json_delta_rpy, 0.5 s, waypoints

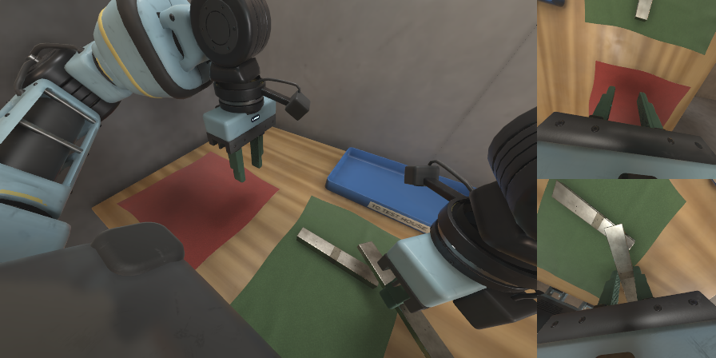R 389 -48 76, -1 -1 -100, 77 -64 0, 25. L 419 241 124, 1 1 -100, -100 -1 -1, 40. Base. Camera 229 50 346, 58 44 -69, 60 -80 0

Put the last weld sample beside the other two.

{"right": {"position": {"x": 27.6, "y": 74.4, "z": -5.9}, "rotation": {"roll": 0.1, "pitch": -0.1, "yaw": 38.2}, "grip": 0.00}, "left": {"position": {"x": -0.1, "y": 0.2, "z": 0.0}}, "base": {"forward": -0.1, "left": -0.1, "turn_left": 0.0}}
